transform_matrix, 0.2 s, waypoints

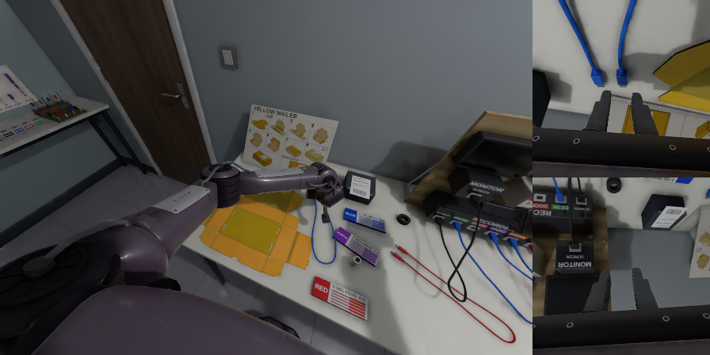R 551 -357 314, 76 20 -62, -25 97 0, 26. L 657 32 55, 61 19 -77, -31 95 0, 25. Base. Head 24 46. Camera 129 30 658, 63 28 -72, 41 -91 0
right matrix: -0.597 -0.255 0.761 0.551 -0.153 0.967 0.203 -0.357 -0.787 0.005 -0.616 0.314; gripper: 0.026
left matrix: -0.734 -0.306 0.607 0.657 -0.238 0.952 0.193 0.032 -0.637 -0.003 -0.771 0.055; gripper: 0.025
base: 0.000 0.000 0.000
head: 0.417 0.804

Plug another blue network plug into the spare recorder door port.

right matrix: -0.597 -0.255 0.761 0.551 -0.153 0.967 0.204 -0.357 -0.787 0.005 -0.616 0.314
left matrix: -0.734 -0.305 0.607 0.662 -0.237 0.952 0.192 0.034 -0.637 -0.004 -0.771 0.049
